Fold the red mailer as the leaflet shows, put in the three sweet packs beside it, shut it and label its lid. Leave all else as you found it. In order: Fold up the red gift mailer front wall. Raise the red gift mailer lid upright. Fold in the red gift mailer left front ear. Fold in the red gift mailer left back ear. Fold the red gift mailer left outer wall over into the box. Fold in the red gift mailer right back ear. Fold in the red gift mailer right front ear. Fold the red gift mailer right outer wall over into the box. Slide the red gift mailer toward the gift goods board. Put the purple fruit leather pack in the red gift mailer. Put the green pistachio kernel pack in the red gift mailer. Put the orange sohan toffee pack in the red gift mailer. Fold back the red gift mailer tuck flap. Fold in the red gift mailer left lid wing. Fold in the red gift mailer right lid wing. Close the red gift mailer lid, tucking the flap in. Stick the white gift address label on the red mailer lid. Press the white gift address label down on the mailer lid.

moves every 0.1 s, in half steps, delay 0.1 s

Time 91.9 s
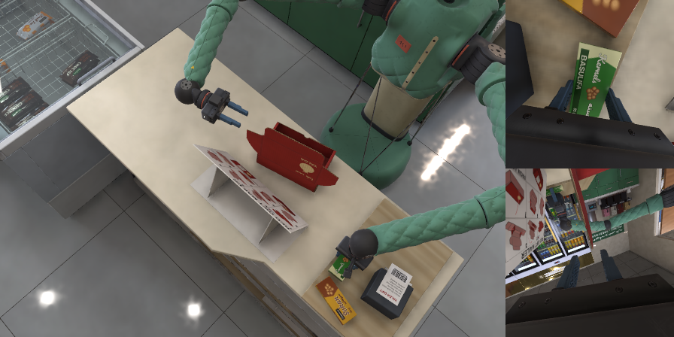C564 R510808441588500452548494587040e507797587 L603871341500600500424500564057e720776377

L502412501
L503394505e490464511
L500394523500510500500
L497412544499522498500
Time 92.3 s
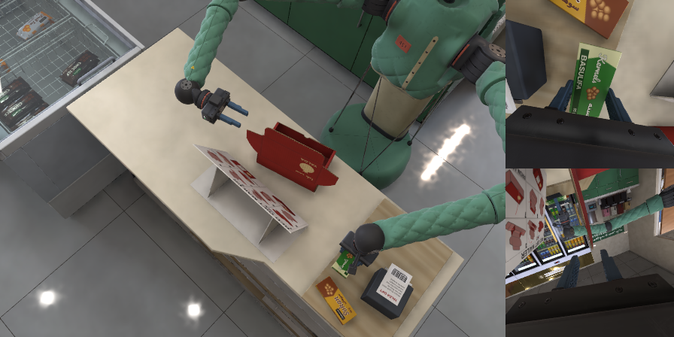C564 R510808441588500452548494587040e507797587 L603852342500600500424500565057e723767379

L494440580499540498500
L490464612500556500500
L491480633500566500500e488492503
L494486636502566499500e485490504
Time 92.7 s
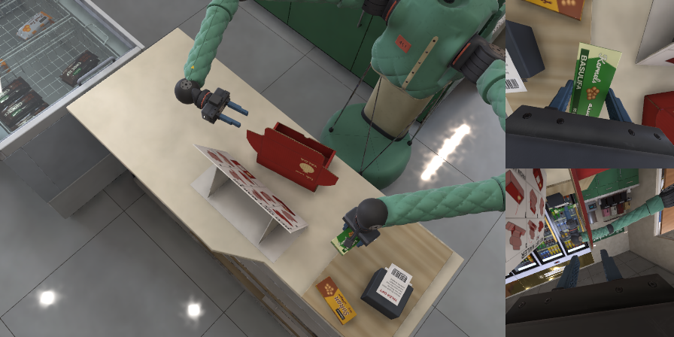C564 R510808441588500452548494587040e507798587 L601842357500600499445501583057e725763381

L503490638502568499500
L512496635502568499500
L517498636502568499500
L516498634502566499500e480500501
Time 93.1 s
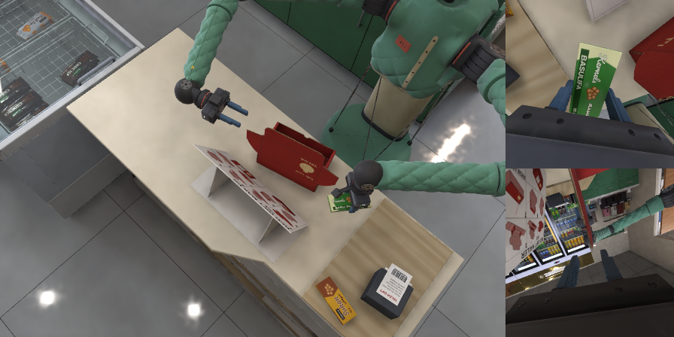C564 R510808441588500452548494587040e507798587 L602840390500600499499501600057e727760381

L511500629502564499500e468498502
L497502623502558499500e451500502
L459508606502540499500e415502506
L422512580502520499500e383506512
